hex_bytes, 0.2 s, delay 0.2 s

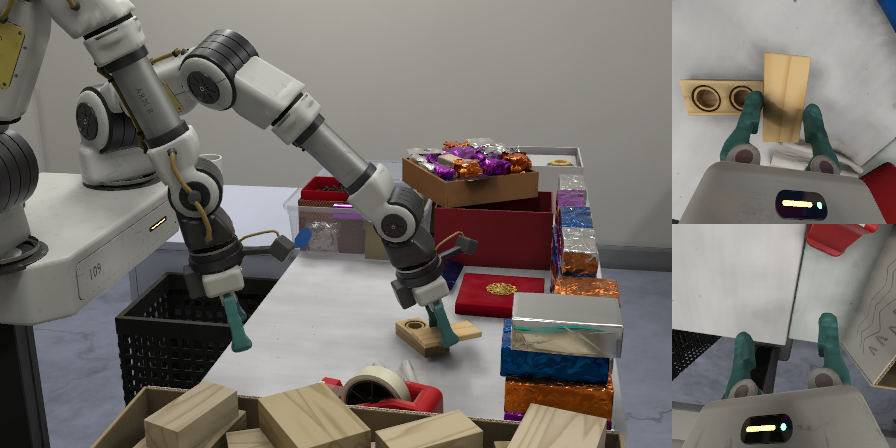R -137 471 1010, 20 98 3, 18 -1 -98, 72. L 143 549 1159, 34 94 7, 20 0 -98, 44. Camera 605, -1 31 95, 100 2 0

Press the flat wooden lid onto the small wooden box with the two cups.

8037FD8018008008000007D178A7ED73780AA489B0
